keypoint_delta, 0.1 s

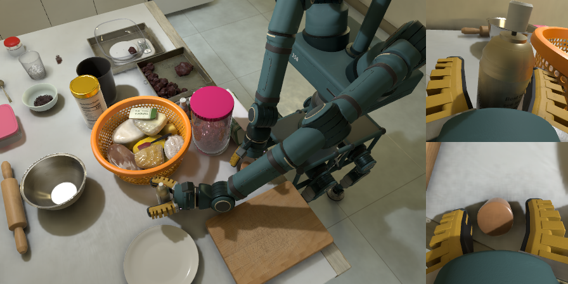R 126 909 561, -16 93 -32, -89 0 45, 59. L -153 854 427, -100 0 -1, -1 0 100, 65. Camera 934, 2 81 59, 100 -2 0

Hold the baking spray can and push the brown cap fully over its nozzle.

R500500500464499518536499481 L500500500501500460500500540
